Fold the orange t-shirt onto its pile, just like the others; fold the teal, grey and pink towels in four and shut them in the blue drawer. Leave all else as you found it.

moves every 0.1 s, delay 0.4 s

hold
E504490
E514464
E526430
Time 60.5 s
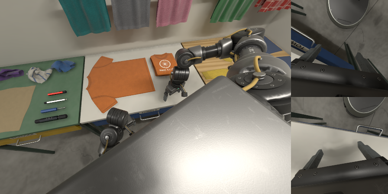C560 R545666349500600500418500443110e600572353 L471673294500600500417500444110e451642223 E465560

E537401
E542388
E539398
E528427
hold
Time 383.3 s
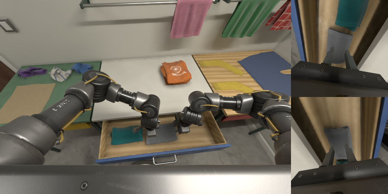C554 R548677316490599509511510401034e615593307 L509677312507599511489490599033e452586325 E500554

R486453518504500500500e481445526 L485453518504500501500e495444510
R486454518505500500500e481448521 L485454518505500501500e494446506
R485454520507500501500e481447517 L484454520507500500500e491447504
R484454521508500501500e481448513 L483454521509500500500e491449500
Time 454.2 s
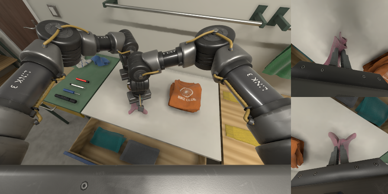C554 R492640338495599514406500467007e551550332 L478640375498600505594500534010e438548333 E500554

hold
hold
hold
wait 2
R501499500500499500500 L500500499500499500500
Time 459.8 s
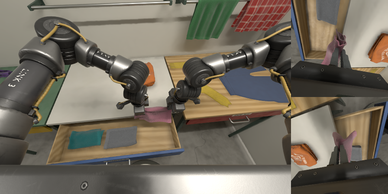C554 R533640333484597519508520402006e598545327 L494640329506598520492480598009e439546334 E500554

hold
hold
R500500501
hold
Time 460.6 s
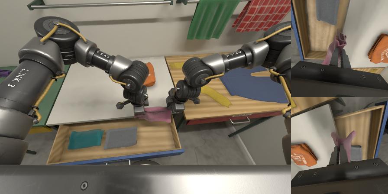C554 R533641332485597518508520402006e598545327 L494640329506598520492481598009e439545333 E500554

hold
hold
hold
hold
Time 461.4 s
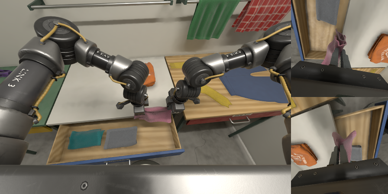C554 R533640332485597518508520402006e598545327 L494640329506598520492481598009e439545333 E500554

hold
hold
hold
hold
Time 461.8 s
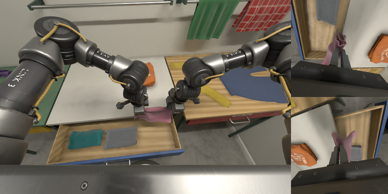C554 R533640332485597518508520402006e598545327 L494640329506598520492481598009e439545333 E500554

hold
hold
hold
hold
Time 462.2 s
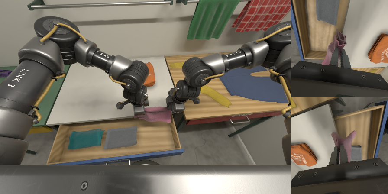C554 R533640332485597518508520402006e598545327 L494640329506598520492481598009e439545333 E500554

hold
hold
hold
R502511490502500501500 L502511490502500500500
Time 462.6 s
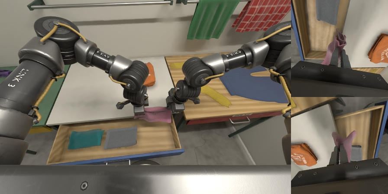C554 R533640332485597518508520402006e598545327 L494640329506598520492481598009e439545333 E500554

R504522481504499501500 L504523480504500500500
R505530476506499501500 L505531475505499501500
R505529481506499502500 L504529479505499501500e529519497
R503530487506499502500 L502529486505499501500e526518496
R502530492507499502500 L501530491506500500500e521523495
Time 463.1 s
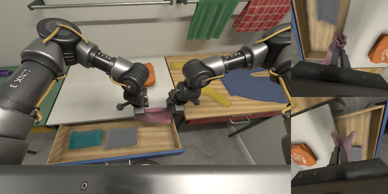C554 R534643330484597520509521403006e599546327 L495643327506597521491479597009e440546333 E500554

R500530499510500501500 L500531498509500500500e520528494
R499530504514500502500 L499531504512500501500
R498531508516500502500e517547481 L499531508513500501500
R498530508517500502500e526551473 L499530509513500501500
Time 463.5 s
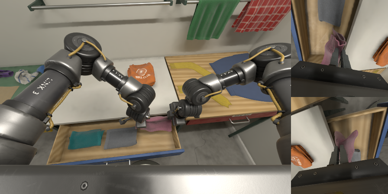C554 R535654324482595526509528405006e600560326 L496654320505596527491473596009e450556332 E500554

R498524508515500502500 L499524508512500500500
R499519508512500502500e526537469 L499519507510501500500
R499514508511500502500e518529475 L499515507509501500500
R499513509511500501500e505527482 L498514508509500501500
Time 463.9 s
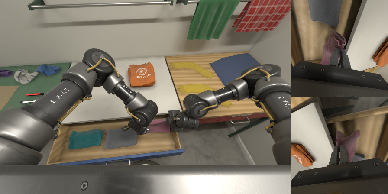C554 R535666324480589541509543410005e604576321 L496666321504591540491460591009e459567329 E500554

R499512511512500501500e492525490 L498512509509500500500e504522492
R499511513513500502500e484525494 L499511510509501500500e498524492
R498513515514500502500e480530492 L497513512510501500500e493528491
R498514518516500502500e480535485 L497514515512501500500e493530490
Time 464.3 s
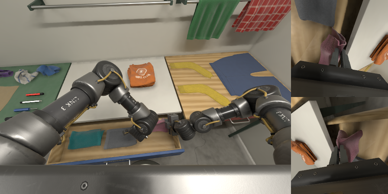C554 R534676327478580556508559420005e612591311 L496675324505584554492446584009e463576325 E500554

R497514521518500502500e482538480 L497512518513501500500e491529490
R497512522519500502500e485537476 L497510519514502500500e490525491
R498507517514500501500e490526481 L498506515510501500500e492517494
hold
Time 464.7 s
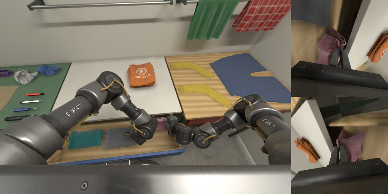C554 R534681332477570568507571430005e608601307 L495680328505576564492436577009e464585322 E500554

R499499504503500501500 L499500502502500500500
hold
hold
R500499500 L500500500500500500500
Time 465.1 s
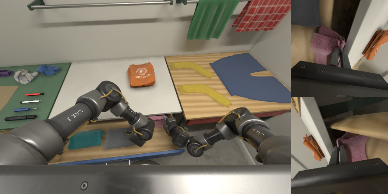C554 R533685339476555580506583445005e602614299 L494683335506566575493425566008e460594319 E500554

hold
hold
hold
hold
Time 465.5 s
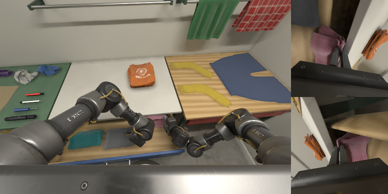C554 R533685339475554581505584446005e602615298 L494684335506565576493425565008e460595319 E500554

hold
hold
hold
hold
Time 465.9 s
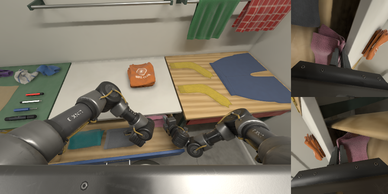C554 R533685339475553581505584446005e602615298 L494684335506565575493425566008e460595319 E500554

hold
hold
hold
hold
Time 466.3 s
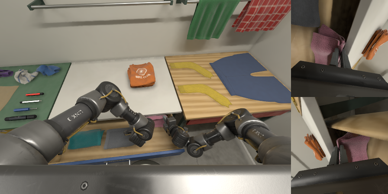C554 R533685339475553581505584446005e602615298 L494684335506565575493425566008e460595319 E500554

hold
hold
hold
hold
